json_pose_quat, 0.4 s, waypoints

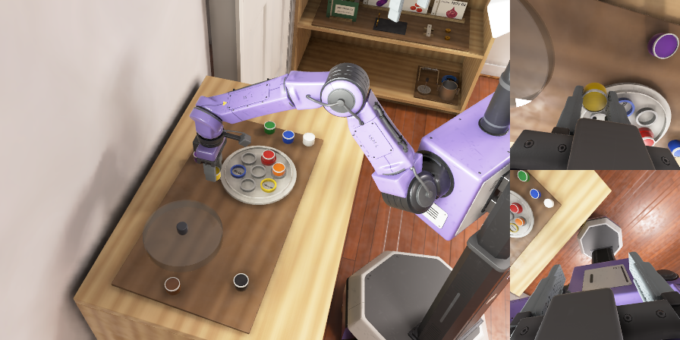R 359 5 450, 0 0 -100, 0 -100 0, 94. L 482 523 86, 1 0 -100, 59 -81 0, 35. Base. Camera -292 965 1096, 53 -40 -75, -60 -80 0
{"right": {"position": [0.359, 0.005, 0.450], "rotation": [0.000, 1.000, 0.000, 0.000], "gripper": 0.094}, "left": {"position": [0.482, 0.523, 0.086], "rotation": [0.000, -0.950, -0.312, -0.005], "gripper": 0.035}, "base": [0.000, 0.000, 0.000]}

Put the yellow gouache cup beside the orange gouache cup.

{"right": {"position": [0.359, 0.006, 0.450]}, "left": {"position": [0.407, 0.424, 0.083], "rotation": [-0.001, -0.950, -0.312, -0.001], "gripper": 0.030}, "base": [0.000, 0.000, -0.001]}
